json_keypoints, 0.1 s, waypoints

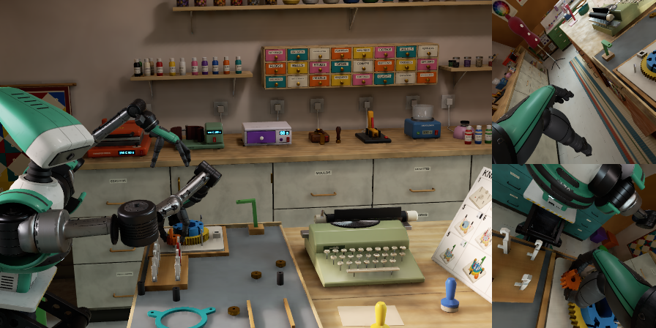R 438 69 61, -1 -2 -100, -94 34 1, 32, tips 15 23 124, 23 71 125, 6 70 125, -10 43 56, -22 42 51. L 418 431 200, 0 -1 -100, -100 0 0, 96, tips 15 12 123, 21 -106 124, 4 -106 125, -13 -107 122, -28 -104 102. Base. Camera 527 -1713 701, 7 97 -23, 100 -8 -2
{"right": {"points": [439.7, 71.4, 180.9, 462.6, 60.5, 60.8, 413.4, 78.4, 61.2], "thumb": [15.1, 23.1, 124.0], "index": [23.4, 70.5, 125.4], "middle": [6.4, 70.5, 124.7], "ring": [-10.4, 43.2, 55.6], "little": [-22.0, 42.1, 51.2]}, "left": {"points": [418.3, 432.0, 320.2, 360.1, 430.8, 200.3, 476.1, 430.8, 200.1], "thumb": [15.1, 12.0, 123.1], "index": [21.1, -105.7, 124.2], "middle": [4.0, -106.2, 125.3], "ring": [-12.5, -106.9, 121.6], "little": [-28.1, -104.4, 102.2]}, "base": [0.0, 0.0, 0.000]}

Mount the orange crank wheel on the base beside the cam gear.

{"right": {"points": [440.4, 71.2, 169.1, 456.8, 62.6, 49.0, 420.7, 75.8, 49.2], "thumb": [16.0, 35.2, 121.7], "index": [22.6, 63.6, 124.1], "middle": [6.3, 64.6, 122.8], "ring": [-10.7, 43.6, 55.4], "little": [-21.5, 41.9, 51.4]}, "left": {"points": [418.1, 430.6, 320.4, 360.1, 430.6, 200.4, 476.1, 430.6, 200.4]}, "base": [-0.1, 0.1, 0.000]}
